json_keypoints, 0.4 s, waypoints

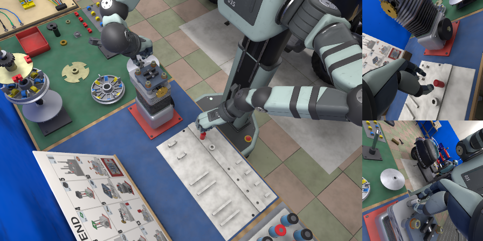R 472 -63 254, 0 0 -100, -91 -42 0, 10, tips 13 23 105, 13 55 106, 5 36 62, -8 34 56. L 388 191 91, 0 0 -100, -87 49 0, 16, tips 13 -20 104, 13 -59 106, 5 -37 63, -8 -34 55. Base. Camera 723 452 880, -31 -37 -88, -80 59 4
{"right": {"points": [472.8, -62.7, 373.7, 485.9, -56.6, 253.6, 459.0, -69.2, 253.7], "thumb": [12.5, 23.5, 104.6], "index": [12.8, 55.1, 105.6], "middle": [5.5, 36.5, 62.1], "ring": [-8.4, 33.6, 55.6]}, "left": {"points": [387.6, 190.8, 210.8, 372.1, 199.3, 90.8, 403.2, 181.9, 90.8], "thumb": [12.9, -19.7, 104.3], "index": [13.1, -59.4, 105.6], "middle": [5.2, -36.7, 62.8], "ring": [-8.1, -34.2, 55.2]}, "base": [0.0, 0.0, 0.000]}

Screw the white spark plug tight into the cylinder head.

{"right": {"points": [473.9, -63.3, 373.2, 482.7, -59.3, 253.1, 464.6, -67.8, 253.2], "thumb": [12.6, 30.2, 104.6], "index": [13.8, 47.1, 105.8], "middle": [5.4, 36.5, 62.2], "ring": [-8.3, 33.6, 55.7]}, "left": {"points": [387.7, 190.8, 210.8, 372.2, 199.2, 90.8, 403.2, 181.9, 90.9], "thumb": [13.5, -19.4, 104.2], "index": [13.0, -59.4, 105.6], "middle": [5.1, -36.4, 63.4], "ring": [-8.0, -34.2, 55.3]}, "base": [-0.1, 0.0, 0.000]}
